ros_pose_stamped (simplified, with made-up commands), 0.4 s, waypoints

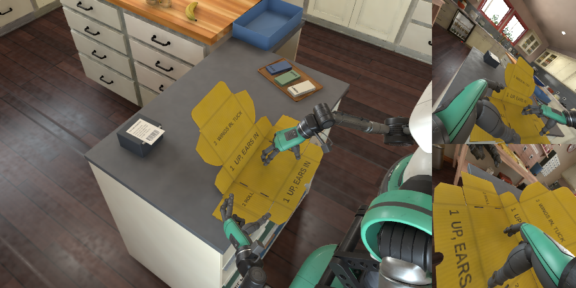R 435 -49 891, 7 -5 -100, 70 71 1, 96, tips 15 -12 123, 24 106 124, 7 106 126, -10 40 66, -21 39 59. L 404 217 962, 13 -98 -18, -99 -13 -1, 96, tips 15 12 123, 24 -106 124, 6 -106 125, -10 -40 66, -22 -39 60. Base. Camera 157 704 1871, 39 -52 -76, -80 -59 0
right_pose: {position: {x: 0.4348, y: -0.0487, z: 0.8910}, orientation: {x: 0.379, y: 0.925, z: -0.010, w: 0.040}}
right_gripper: {position: 0.0960}
right_thumb: {thumb_x: 0.0149, thumb_y: -0.0119, thumb_z: 0.1231}
right_index: {index_x: 0.0238, index_y: 0.1056, index_z: 0.1240}
right_middle: {middle_x: 0.0066, middle_y: 0.1061, middle_z: 0.1255}
right_ring: {ring_x: -0.0099, ring_y: 0.0401, ring_z: 0.0660}
right_little: {little_x: -0.0212, little_y: 0.0391, little_z: 0.0593}
left_pose: {position: {x: 0.4036, y: 0.2167, z: 0.9619}, orientation: {x: 0.575, y: -0.507, z: 0.486, w: 0.420}}
left_gripper: {position: 0.0960}
left_thumb: {thumb_x: 0.0154, thumb_y: 0.0124, thumb_z: 0.1226}
left_index: {index_x: 0.0239, index_y: -0.1058, index_z: 0.1243}
left_middle: {middle_x: 0.0062, middle_y: -0.1064, middle_z: 0.1255}
left_ring: {ring_x: -0.0102, ring_y: -0.0401, ring_z: 0.0659}
left_little: {little_x: -0.0215, little_y: -0.0390, little_z: 0.0600}
base: {forward: 0.0000, left: 0.0000, turn_left: 0.000}

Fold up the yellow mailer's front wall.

right_pose: {position: {x: 0.4620, y: -0.0507, z: 0.8934}, orientation: {x: 0.213, y: 0.974, z: -0.009, w: 0.072}}
right_thumb: {thumb_x: 0.0149, thumb_y: -0.0120, thumb_z: 0.1231}
right_index: {index_x: 0.0239, index_y: 0.1054, index_z: 0.1241}
right_middle: {middle_x: 0.0065, middle_y: 0.1063, middle_z: 0.1255}
right_ring: {ring_x: -0.0099, ring_y: 0.0402, ring_z: 0.0661}
right_little: {little_x: -0.0217, little_y: 0.0389, little_z: 0.0592}
left_pose: {position: {x: 0.2936, y: 0.2211, z: 0.9162}, orientation: {x: 0.567, y: -0.477, z: 0.516, w: 0.429}}
left_thumb: {thumb_x: 0.0152, thumb_y: 0.0119, thumb_z: 0.1230}
left_index: {index_x: 0.0238, index_y: -0.1051, index_z: 0.1243}
left_middle: {middle_x: 0.0067, middle_y: -0.1058, middle_z: 0.1253}
left_ring: {ring_x: -0.0103, ring_y: -0.0400, ring_z: 0.0658}
left_little: {little_x: -0.0209, little_y: -0.0386, little_z: 0.0591}
base: {forward: 0.0000, left: 0.0001, turn_left: 0.000}
